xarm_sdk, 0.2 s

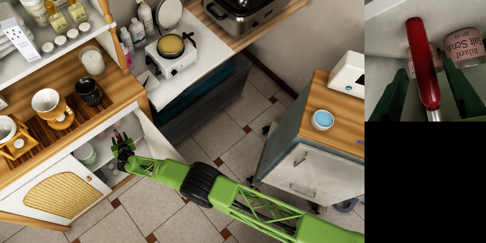R 1273 -29 529, 74 -45 -50, 52 86 0, 51. Camera 679 261 1896, 23 -36 -90, -85 -53 -1
arm.set_servo_cartesian([1272.8, -29.1, 528.7, 179.6, 59.9, 148.5])
arm.set_gripper_position(420)

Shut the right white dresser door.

arm.set_servo_cartesian([1272.9, -29.1, 529.0, 179.6, 60.0, 148.5])
arm.set_gripper_position(424)
